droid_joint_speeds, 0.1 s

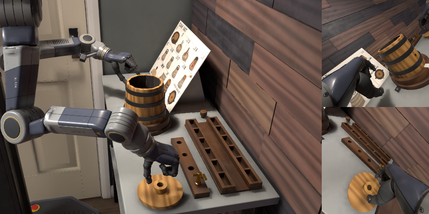R joints 92 21 -57 88 44 -73 -46, 417 -432 60, 0 1 -100, 99 17 1, 39, tips 15 10 125, 15 83 125, 6 44 75, -10 40 66, -22 39 59. L joints 24 -22 -9 110 65 -52 -78, 415 108 117, 47 -33 -82, -67 47 -58, 37, tips 15 -11 125, 15 -83 125, 6 -43 74, -10 -40 66, -22 -39 60. Torso joints 709. Base. Camera 236 -1140 703, 21 84 -50, 97 -22 3

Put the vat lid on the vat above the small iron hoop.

[0.02, -0.07, 0.00, -0.10, -0.02, 0.09, -0.12, 0.60, 0.000, 0.000, 0.000, 0.000, 0.000, 0.000, 0.000, 0.000, 0.000, 0.000, 0.000, 0.000, 0.000, 0.000, 0.000, 0.00, 0.00, 0.00, 0.00, 0.00, 0.00, 0.00, 0.61, 0.000, 0.000, 0.000, 0.000, 0.000, 0.000, 0.000, 0.000, 0.000, 0.000, 0.000, 0.000, 0.000, 0.000, 0.000, 0.000, 0.000, 0.000, 0.00]
